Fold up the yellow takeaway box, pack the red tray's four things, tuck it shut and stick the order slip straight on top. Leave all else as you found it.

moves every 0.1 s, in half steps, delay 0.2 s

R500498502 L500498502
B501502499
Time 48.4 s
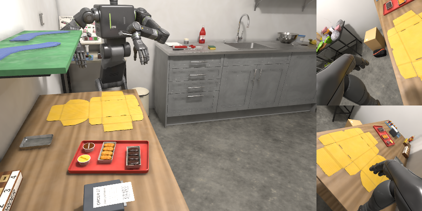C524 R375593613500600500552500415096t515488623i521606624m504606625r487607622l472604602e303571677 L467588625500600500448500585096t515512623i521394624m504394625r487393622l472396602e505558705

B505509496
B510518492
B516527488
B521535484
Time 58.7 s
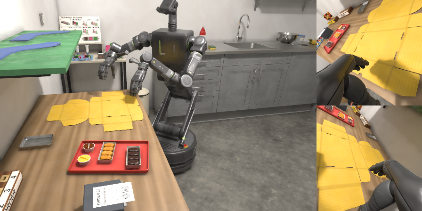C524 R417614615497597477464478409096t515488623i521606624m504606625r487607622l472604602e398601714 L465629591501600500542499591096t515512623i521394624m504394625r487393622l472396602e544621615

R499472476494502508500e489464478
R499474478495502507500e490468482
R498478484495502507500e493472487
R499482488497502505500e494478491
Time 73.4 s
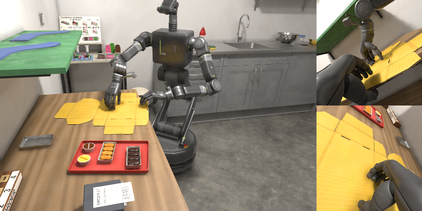C524 R438640559500600500473500404058t515510624i521582625m504583625r488583622l473586609e425602658 L479642569433572480569570520036t515479624i521427625m504428625r488427622l472425609e594630621

Rt501504500i502505500 L498454462501498496500
L493460467501500496500t499496500
Ri502504501 L488462464501504494500
Rt501504501i501502501 L483464461502508491500t499493499
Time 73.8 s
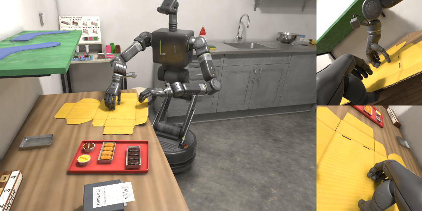C524 R438640558500600500473500404058t515511624i522584625m504584625r488583622l473586609e425601658 L479634562435574481571568521042t516484625i521427625m504428625r488427622l472425609e592626615

L478468458502510491500t498491499
R499532506m500501501 L474470459502512491500t498490499
Ri500501500m500500501 L471472463502512489500t498489499
Rt500502500i500502500 L467474471501510487500t498488498
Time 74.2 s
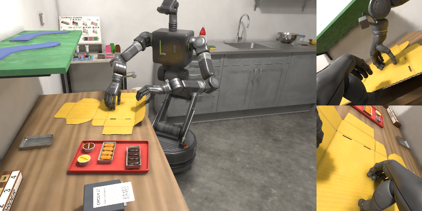C524 R438640558500600500473500404058t516512625i522585626m504585625r488583622l473586609e425601658 L475629555438578486575563518042t516485625i521427625m504428625r488427622l472425609e585621608

Rt499504500i499498500m501498500 L464478477503508485500t497487498
Rt499509499i499495500m501497500 L461482482503508485500t497487498
Rt500510499m501496500 L460488484502508483500t497488498
Rt500509499 L460492484502510483500t498489498
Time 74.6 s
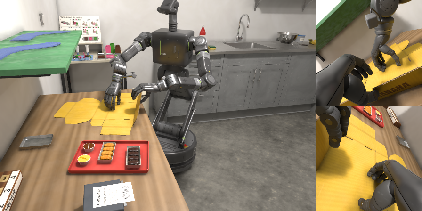C524 R438640558500600500473500404057t516513625i521586626m504584625r488583622l473586609e425601658 L469625551445583491582555514038t515480625i521427625m504428625r488427622l472425609e576613601

Rt500507500 L458498485502510483500
Rt500505500i501495500 L458502487501510485500
Rt500504500i501496500m500498500 L459510489501510485500
Rt500503500 L459514489501510485500t499496499
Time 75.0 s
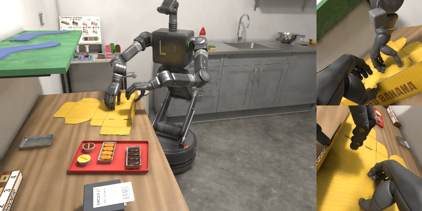C524 R438640558500600500473500404057t515513624i520586626m504584625r488583622l473586609e425601658 L462624548455589496589546509032t514475624i521427625m504428625r488427622l472425609e565606597

Rt500502500i501497500 L460516488500510484500t499497500
L469516491499508488500t499498500
Rt500501500i501498500m500499500 L483510496t499499500
L494506499500500498500t499500500
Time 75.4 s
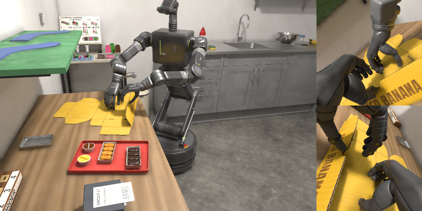C524 R438640558500600500473500404057t515513624i520586625m504583625r488583622l473586609e425601658 L456627546463593499593537504032t515474624i521427625m504428625r488427622l472425609e552598596

Lt499501500
Rt500501500
Lt500501500
R502532508 Lt500502500
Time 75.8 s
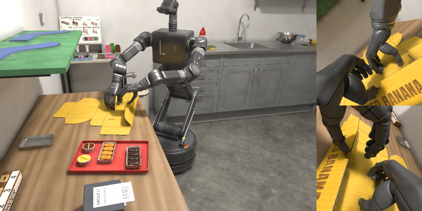C524 R438640558500600500473500404057t516513624i521586625m504583625r488583622l473586609e425601658 L455627546464593499593536504034t514476624i521427625m504428625r488427622l472425609e551598596

Rt499500500 L494506493500504498500
L489510486500510498500t500502501
Ri500499500 L482510482502512498500t499502501
L482510484500512498500
Rt500500501 L486506491500510498500
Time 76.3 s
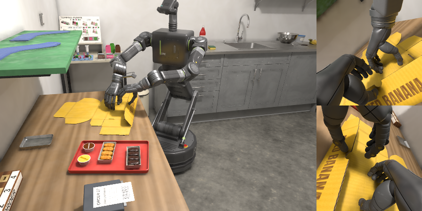C524 R438640558500600500473500404057t515513624i520586625m504583625r488583622l473586609e425601658 L454628544465594500594535500037t516479624i521427625m504428625r488427622l472425609e545593597

hold
Rt500499501 L498504498t497497499
Rt500500501 Lt497495499
Rt500501500i501498500 Lt496495499
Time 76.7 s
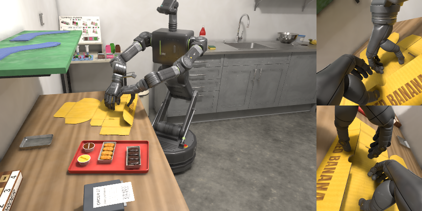C524 R438640558500600500473500404057t515513624i520587625m504584625r488583622l473586609e425601658 L452629543467594502594534495040t517482625i521427625m504428625r488427622l472425609e537587598

Lt496495499
Ri501497501 Lt496494499
Lt496494499
Rt500500501i501498501 Lt496494499
Ri501498500 Lt496493499
Rt500501500
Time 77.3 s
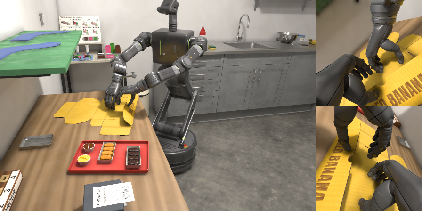C524 R438640558500600500473500404057t515513624i520586625m504584625r488583622l473586609e425601658 L453629543467594502594533495039t516481625i521427625m504428625r488427622l472425609e537587598

Rt500502500i501497500
Rt500501500 Lt497493499
Ri501498500 L500500500498498502500
Rt500500501 L511492504500496508500t497493499
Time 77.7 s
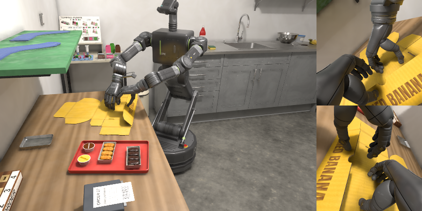C524 R438640558500600500473500404057t515513624i520587625m504583625r488583622l473586609e425601658 L453629543467594502594533496038t515480624i521427625m504428625r488427622l472425609e537587598

L525484511501492512500t498493499
Rt500499501 L540482514500490518500e601568492
Rt500499500 L551482517501488522500t501496499
L560488519499486525500t502498500
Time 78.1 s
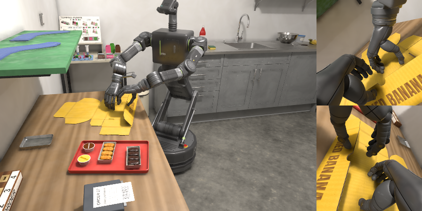C524 R438640558501600500473501404057t515513624i520586625m504583624r488583622l473586609e425601657 L456627544462593500592538499034t511476624i521427625m504428625r488427622l472425609e551597596

L560496521500486527500t503500500
R500510508504512499500 L558486512500490520500t503501500
R500474508507530496500 L554462492500496510500t503502500
R499436506509548494500 L560446464t502503501
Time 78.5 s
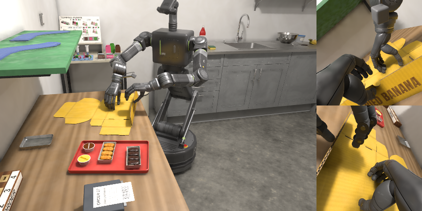C524 R438640558500600500473500404057t515513624i521586625m504583624r488583622l473586609e426601657 L466625547447585495585553507032t513475624i521427625m504428625r488427622l472425609e571610599

R503398503507558494500t500499500i500497500 L574452444t501503501
R520404508505562495500 L585468432t500503501
R546430512507564494500 L587476423
R574460518507564494500 L581480424t500501500
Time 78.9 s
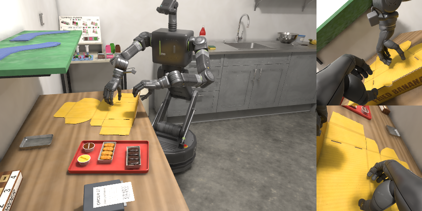C524 R438628559505600504444507418057t515512624i521584625m504583625r488583622l473586609e430594651 L479616539446584495583555508035t515478624i521427625m504428625r488427622l472425609e576605596

R593484522507564494500e574484457 L574482430
R602496524507562494500e579486460 L565484442
R600500525507558494500e574476463 L551486454
R587498523507550494500e561470470 L532492470
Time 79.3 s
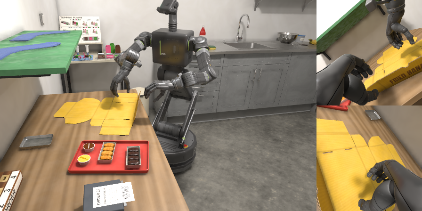C524 R453621562512599505414512450056t515511624i521583625m504583625r488583622l473586609e443591643 L495612524445583495583555508037t515479625i521427625m504428625r488427622l472425609e575596592

R570498519505540495500e550468476 L514494489
R544500515503526497500e536478486
R520498508
R503498505500504500500
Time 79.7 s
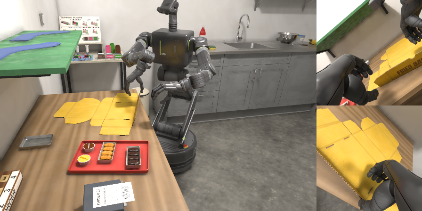C524 R470621565516599504404517480056t515511624i521583625m504583625r488583622l473586609e452586638 L501611518445583495583555508037t515479624i521427625m504428625r488427622l472425609e574592591

hold
hold
hold
hold
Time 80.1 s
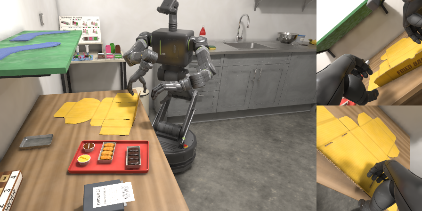C524 R471621566517599504403517483056t515511624i521583625m504583625r488583622l473586609e453586638 L501611518445584495583555508037t515479624i521427625m504428625r488427622l472425609e574592591

L499498504
L499498506
hold
L499498504
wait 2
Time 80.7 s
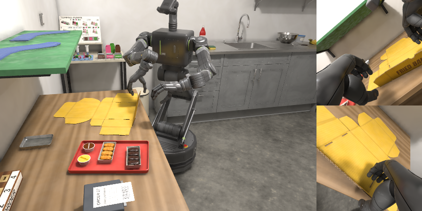C524 R471621566517599504403517483056t515511624i521583625m504583625r488583622l473586609e453586638 L501611518445584495583555508037t515479624i521427625m504428625r488427622l472425609e574592591

R496506501t500503500i500496500m500497500r500497500l500495500
R493514497t500505500i500494500m500495500r500495500l500494500e498498498
R491520498498500500500r500495500l500494500e494496499
R489518498t500504500i500495500m500495500r500495500l500494500e494498499
R490522500498500500500t500504500i500495500m500496500r500495500l500494500e494498501
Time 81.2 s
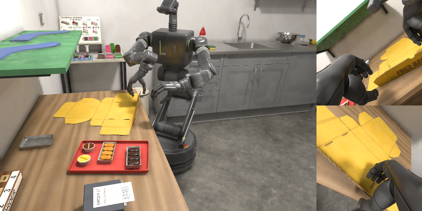C524 R470624565516599503403517483048t515515624i521578625m504578625r488579622l472580609e452586638 L501611518445584495583555508037t515479624i521427625m504428625r488427622l472425609e574593591

R490532502t500504500m500496500r500495500l500494500e492498502
R492534502t500504500i500496500m500496500r500495500l500494500e492496502
R492534502t500504500i500496500m500496500r500495500l500494500e492498500
R493530504t500504500m500496500r500495500l500495500e494500501
